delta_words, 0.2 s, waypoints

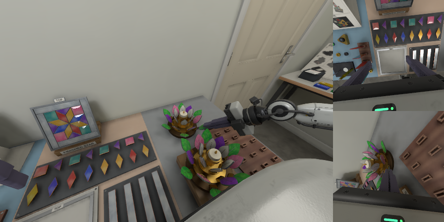R 194 403 353, -60 71 37, 60 70 -38, 2. L -366 259 47, 0 100 0, 90 0 45, 128. Base. Camera 478, 0 66 75, 100 0 0

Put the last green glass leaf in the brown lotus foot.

R left 2 down 2 away 2 close 2 L right 0 B500500500
